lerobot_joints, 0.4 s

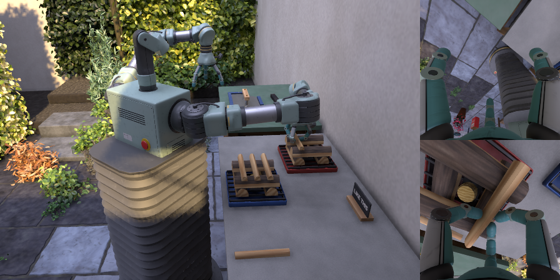R joints 99 55 -105 89 -116 100 54, 526 -372 953, 0 0 -100, -63 78 0, 21, tips 0 -23 132, 13 10 131, -13 10 131. L joints 119 25 -102 83 -103 116 -58, 522 132 1152, 0 0 -100, 26 -97 0, 142, tips 0 82 147, 71 -41 147, -71 -41 147. Torso joints 367. Base. Camera -686 -880 1624, 68 57 -46, 63 -78 -4
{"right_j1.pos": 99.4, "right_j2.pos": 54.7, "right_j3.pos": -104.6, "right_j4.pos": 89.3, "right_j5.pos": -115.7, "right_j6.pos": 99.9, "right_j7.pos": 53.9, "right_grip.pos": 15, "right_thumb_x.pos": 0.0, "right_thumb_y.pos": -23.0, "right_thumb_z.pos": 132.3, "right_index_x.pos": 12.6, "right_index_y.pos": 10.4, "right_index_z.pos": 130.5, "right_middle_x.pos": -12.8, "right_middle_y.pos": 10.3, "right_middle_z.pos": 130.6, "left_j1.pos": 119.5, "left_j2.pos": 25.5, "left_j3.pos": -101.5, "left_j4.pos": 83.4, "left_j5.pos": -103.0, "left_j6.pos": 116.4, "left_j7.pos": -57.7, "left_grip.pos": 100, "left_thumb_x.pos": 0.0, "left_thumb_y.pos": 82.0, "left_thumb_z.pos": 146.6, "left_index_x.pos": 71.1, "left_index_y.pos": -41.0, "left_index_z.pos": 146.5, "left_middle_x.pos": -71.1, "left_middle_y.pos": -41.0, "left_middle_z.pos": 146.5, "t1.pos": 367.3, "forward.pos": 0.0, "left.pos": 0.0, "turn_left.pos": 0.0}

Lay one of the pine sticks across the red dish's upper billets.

{"right_j1.pos": 98.8, "right_j2.pos": 54.5, "right_j3.pos": -104.5, "right_j4.pos": 89.1, "right_j5.pos": -115.7, "right_j6.pos": 99.3, "right_j7.pos": 54.2, "right_grip.pos": 21, "right_thumb_x.pos": 0.0, "right_thumb_y.pos": -25.5, "right_thumb_z.pos": 131.8, "right_index_x.pos": 21.7, "right_index_y.pos": 12.3, "right_index_z.pos": 131.8, "right_middle_x.pos": -21.7, "right_middle_y.pos": 12.3, "right_middle_z.pos": 131.9, "left_j1.pos": 119.4, "left_j2.pos": 25.4, "left_j3.pos": -101.6, "left_j4.pos": 83.3, "left_j5.pos": -103.0, "left_j6.pos": 116.4, "left_j7.pos": -57.7, "left_grip.pos": 100, "left_thumb_x.pos": 0.0, "left_thumb_y.pos": 82.0, "left_thumb_z.pos": 146.6, "left_index_x.pos": 71.1, "left_index_y.pos": -41.0, "left_index_z.pos": 146.5, "left_middle_x.pos": -71.1, "left_middle_y.pos": -41.0, "left_middle_z.pos": 146.5, "t1.pos": 367.3, "forward.pos": -0.1, "left.pos": 0.0, "turn_left.pos": 0.0}
